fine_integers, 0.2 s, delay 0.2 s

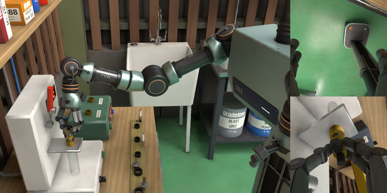R 702 -250 1167, 18 30 -94, -71 70 9, 13, tips 0 -16 145, 12 14 146, -12 13 146. L 315 326 1344, 0 0 -100, 0 -100 0, 126, tips 0 75 145, 12 -74 147, -12 -74 147. Camera 720 647 1824, -28 -81 -51, -94 33 0
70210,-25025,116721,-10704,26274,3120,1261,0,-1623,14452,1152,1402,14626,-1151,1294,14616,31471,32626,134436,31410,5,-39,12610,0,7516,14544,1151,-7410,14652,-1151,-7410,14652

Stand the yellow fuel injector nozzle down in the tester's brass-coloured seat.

70259,-25063,115714,-10708,26270,3120,51,0,-704,14058,1151,654,14341,-1151,700,14371,31455,32615,134445,31414,5,-18,12610,0,7516,14543,1151,-7410,14652,-1152,-7410,14652
